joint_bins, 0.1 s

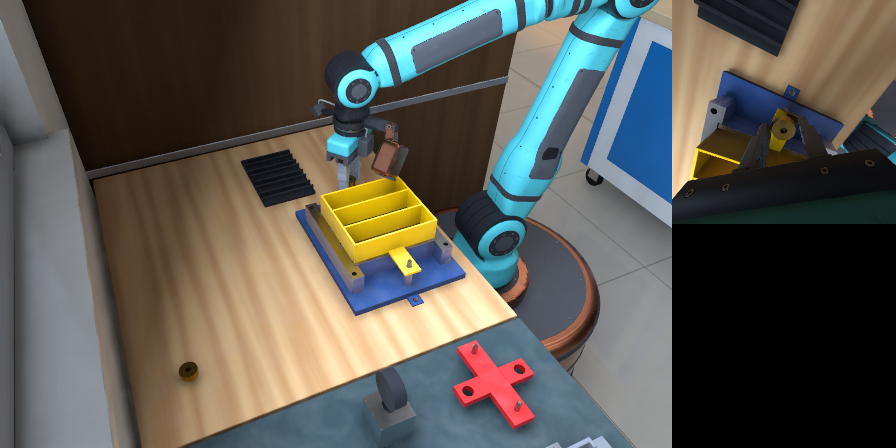R joints 28 -21 129 0 71 -136, 387 -174 78, 1 0 -100, -96 -30 -1, 39. Camera 1054 467 765, -53 -54 -66, -71 70 0

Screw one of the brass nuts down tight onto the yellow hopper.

128 128 128 128 128 124 91
